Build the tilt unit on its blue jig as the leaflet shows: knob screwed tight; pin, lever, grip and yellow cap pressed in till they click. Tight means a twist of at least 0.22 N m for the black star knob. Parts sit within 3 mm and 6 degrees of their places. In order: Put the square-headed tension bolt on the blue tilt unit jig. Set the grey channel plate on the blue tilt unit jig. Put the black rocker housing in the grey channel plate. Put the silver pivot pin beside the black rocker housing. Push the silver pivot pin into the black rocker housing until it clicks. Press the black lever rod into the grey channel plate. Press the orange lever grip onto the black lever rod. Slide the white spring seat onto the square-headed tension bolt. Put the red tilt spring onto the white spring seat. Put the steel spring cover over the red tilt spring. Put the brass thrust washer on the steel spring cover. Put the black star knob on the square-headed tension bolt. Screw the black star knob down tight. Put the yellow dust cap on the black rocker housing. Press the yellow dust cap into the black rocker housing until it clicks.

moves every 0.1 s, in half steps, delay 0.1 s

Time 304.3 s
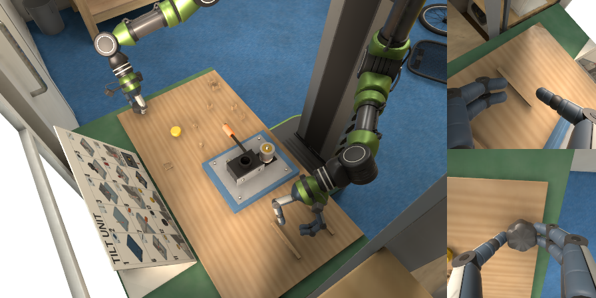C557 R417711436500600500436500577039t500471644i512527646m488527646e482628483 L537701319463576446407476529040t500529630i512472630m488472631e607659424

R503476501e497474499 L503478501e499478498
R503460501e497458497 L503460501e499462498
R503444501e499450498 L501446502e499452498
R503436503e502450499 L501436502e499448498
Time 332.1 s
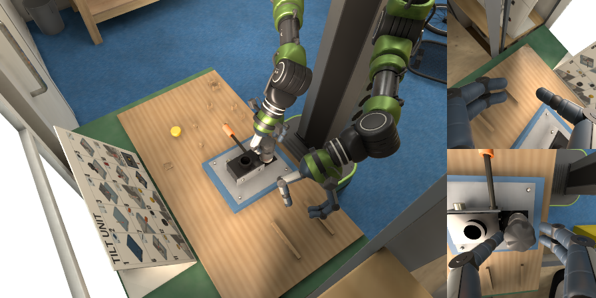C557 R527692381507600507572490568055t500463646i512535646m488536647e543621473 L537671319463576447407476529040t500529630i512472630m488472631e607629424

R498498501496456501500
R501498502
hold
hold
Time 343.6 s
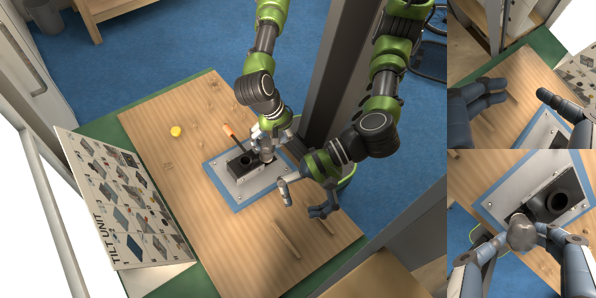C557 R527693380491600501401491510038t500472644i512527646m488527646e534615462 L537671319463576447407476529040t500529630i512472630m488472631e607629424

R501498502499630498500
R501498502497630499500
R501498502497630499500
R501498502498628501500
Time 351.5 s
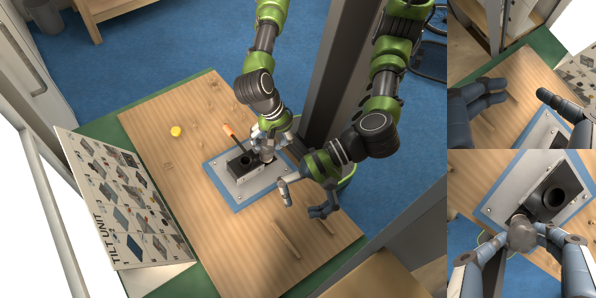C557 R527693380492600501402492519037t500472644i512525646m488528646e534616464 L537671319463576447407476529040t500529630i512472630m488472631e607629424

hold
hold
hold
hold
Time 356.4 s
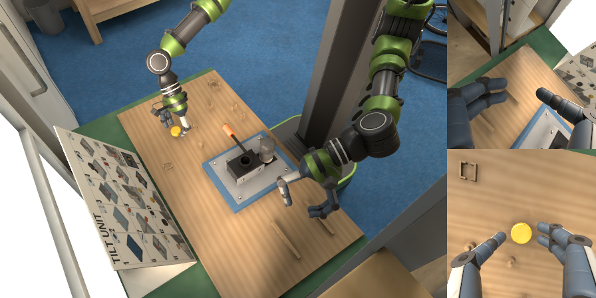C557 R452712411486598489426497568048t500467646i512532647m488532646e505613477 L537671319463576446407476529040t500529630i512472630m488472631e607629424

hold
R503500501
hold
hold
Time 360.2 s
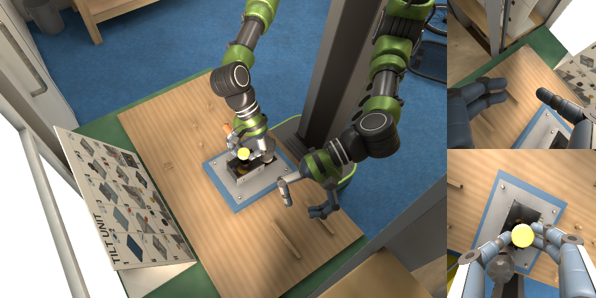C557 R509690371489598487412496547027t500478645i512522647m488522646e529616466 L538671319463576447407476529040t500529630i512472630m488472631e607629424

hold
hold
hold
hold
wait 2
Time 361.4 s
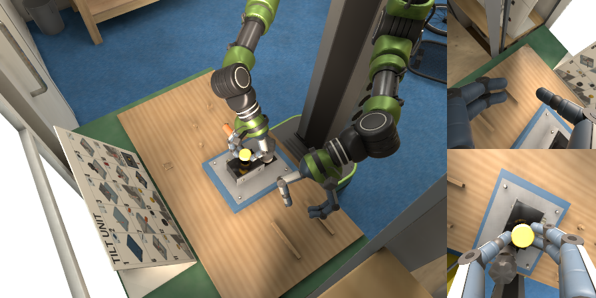C557 R510691371489598486412497546027t500478645i512522647m488522646e529616466 L537671319463576447407476529040t500529630i512472630m488472631e607629424

R502518499
R500514500
R500512500
R501512502498500501500
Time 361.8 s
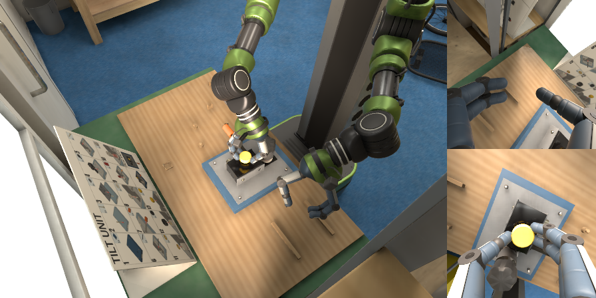C557 R510693370489598484411498546027t500478645i512522647m488522646e529616466 L537671319463576447407476529040t500529630i512472630m488472631e607629424

hold
hold
hold
Rt500510497i500490497m500491497
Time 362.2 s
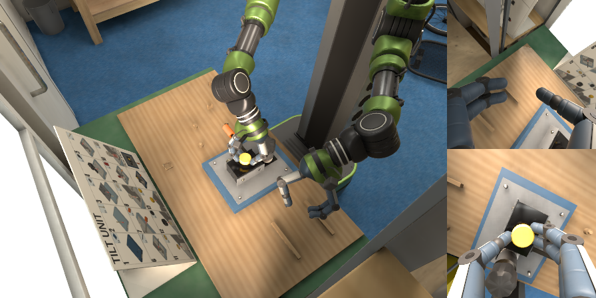C557 R510695370489598483411498546027t500478645i512522647m488522646e529615466 L537671319463576447407476529040t500529630i512472630m488472631e607629424

Rt500503499i500497499m500497499
Rt500499500i500501500m500501500
R501496502t500498500i500502500m500502500
R501482504t500497500i500503500m500503500
R499468504t500496500i500504500m500504500
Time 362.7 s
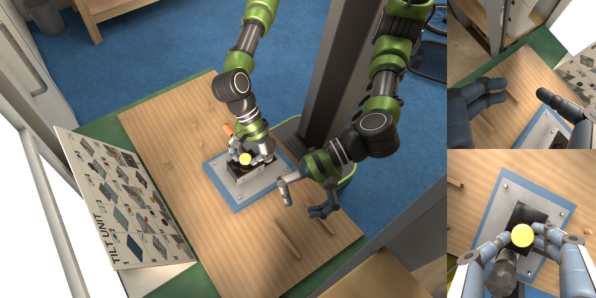C557 R510695370489598483411498546031t500476645i512524647m488524646e529616466 L537671319463576447407476529040t500529630i512472630m488472631e607629424

R488468510t500494500i500505500m500505500
R476476516i500504500
R465488521
R461494523
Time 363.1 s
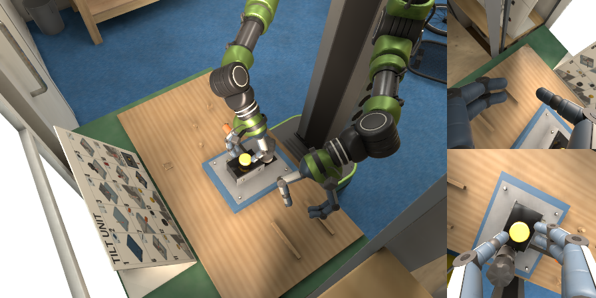C557 R508690371489598483411498546041t500470645i512529647m488529646e529617468 L538671319463576447407476529040t500529630i512472630m488472631e607629424

R472504519
R487510512
R495514506
R501514502
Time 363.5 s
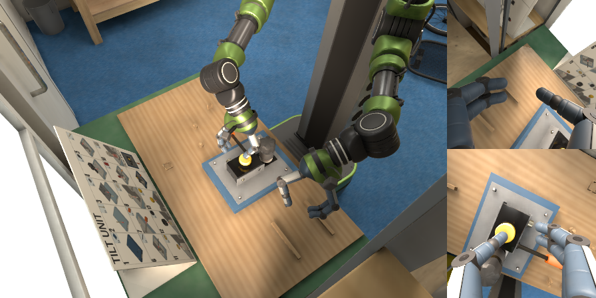C557 R503691374489598483411498546043t500469645i512530647m488530646e527617469 L537671319463576447407476529040t500529630i512472630m488472631e607629424

R501516502t500499501
R499518503
hold
hold
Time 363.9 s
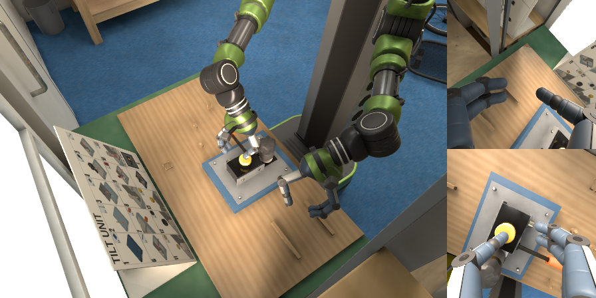C557 R503691374490598482411499546042t500471644i512530647m488530646e527616468 L538671319463576446407476529040t500529630i512472630m488472631e607629424

R499516503t500497502
hold
hold
R499496504
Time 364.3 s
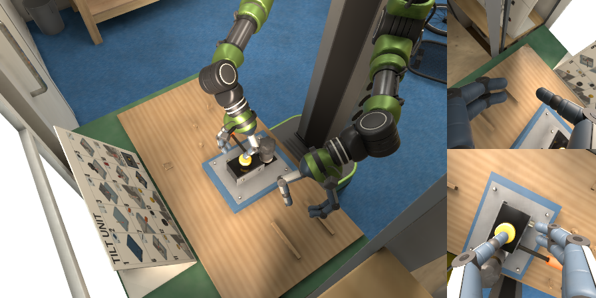C557 R503691374491598482411500545042t500470645i512530647m488530646e527616468 L538671319463576446407476529040t500529630i512472630m488472631e607629423

R499476504501502504500t500496502
R498466513492510500500t500497502
R495460525480518498500t500500501
R492468549472526496500t500502499
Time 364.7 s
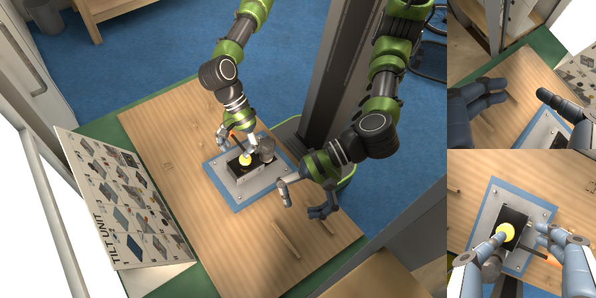C557 R503688374490598480412501548046t500467647i512530647m488530646e527618470 L537671318463576447407476529040t500529630i512472630m488472631e607629423

R486472563465528496500
R482478575463530497500
R478484578461532497500
R476488579462532499500
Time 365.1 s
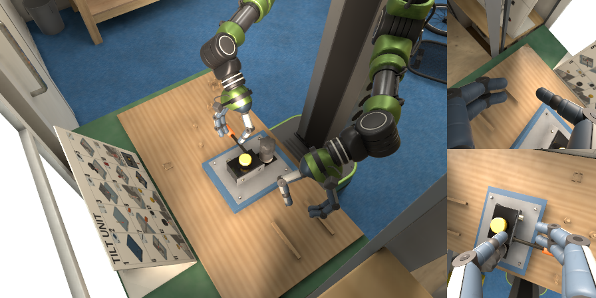C557 R500683384488592463422514561044t500469646i512530647m488530646e533625488 L538671319463576446407476529040t500529630i512472630m488472631e607629424

R478492576461532502500
R481498567464530505500
R486504555466528506500
R488508535473522506500
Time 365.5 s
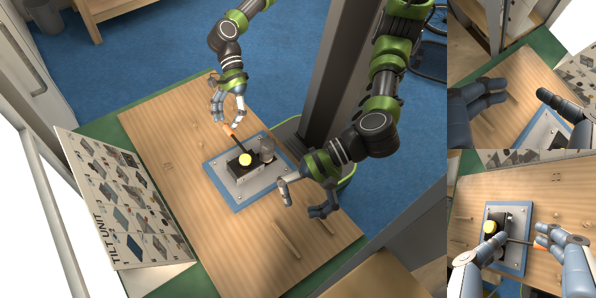C557 R496682396479582447434528569044t500469646i512530647m488530646e543629507 L537671319463576447407476529040t500529630i512472630m488472631e607629424

R491510519481518506500
R496508508489510504500
hold
R501500502
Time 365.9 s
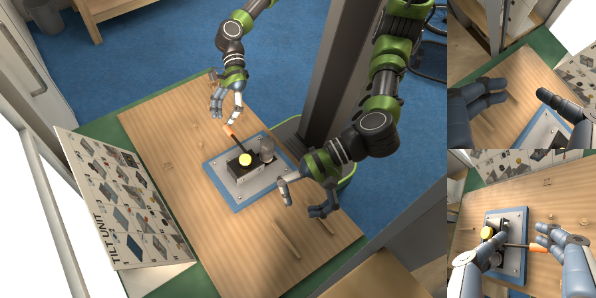C557 R494684399472575440440535572044t500469646i512530647m488530646e548629514 L537671319463576446407476529040t500529630i512472630m488472631e607629423

hold
hold
hold
hold
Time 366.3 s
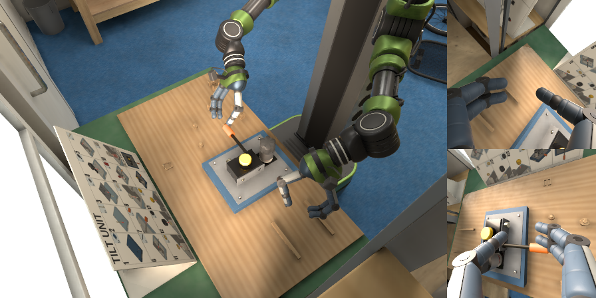C557 R494684399471575440440535572044t500469646i512530647m488530646e548629514 L537671319463576447407476529040t500529630i512472630m488472631e607629424

L501498504
hold
hold
hold
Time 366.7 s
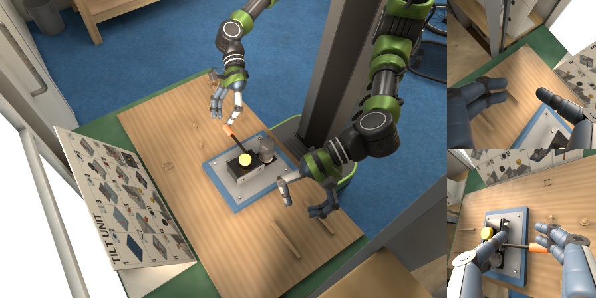C557 R494684399471575440440535572044t500469646i512530647m488530646e548629514 L537671319463576446407476529040t500529630i512472630m488472631e607629424

done
